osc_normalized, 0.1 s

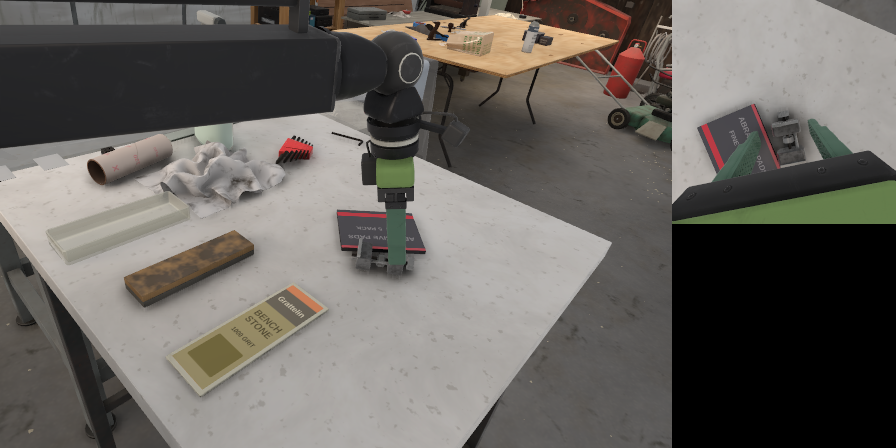R 462 -789 52, -2 -19 -98, -99 13 0, 74. Camera -84 -641 433, 83 -8 -55, -3 -99 10

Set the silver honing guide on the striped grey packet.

[0.005, 0.001, -0.001, 0.004, 0.003, 0.004, -0.35]
